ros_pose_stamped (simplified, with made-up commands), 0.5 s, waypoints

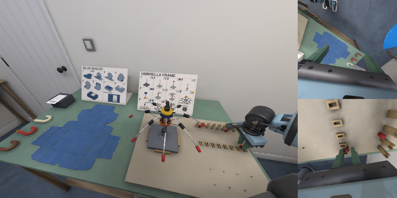R 355 -553 862, -6 -19 -98, 96 -30 0, 22. L 371 466 1292, 0 0 -100, 0 100 0, 110. Base. Head -12 36. Camera 186 -19 1358, 79 -17 -59, -21 -98 0
right_pose: {position: {x: 0.3549, y: -0.5533, z: 0.8624}, orientation: {x: 0.801, y: 0.590, z: -0.081, w: 0.060}}
right_gripper: {position: 0.0221}
left_pose: {position: {x: 0.3710, y: 0.4660, z: 1.2919}, orientation: {x: 0.001, y: -1.000, z: 0.000, w: 0.000}}
left_gripper: {position: 0.1100}
base: {forward: 0.0000, left: 0.0000, turn_left: 0.000}
head: {pan: -0.213, tilt: 0.626}

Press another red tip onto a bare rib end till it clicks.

right_pose: {position: {x: 0.3549, y: -0.5533, z: 0.8584}, orientation: {x: 0.800, y: 0.591, z: -0.081, w: 0.061}}
right_gripper: {position: 0.0160}
left_pose: {position: {x: 0.3715, y: 0.4655, z: 1.2914}, orientation: {x: 0.001, y: -1.000, z: 0.001, w: 0.000}}
base: {forward: -0.0001, left: 0.0001, turn_left: 0.000}
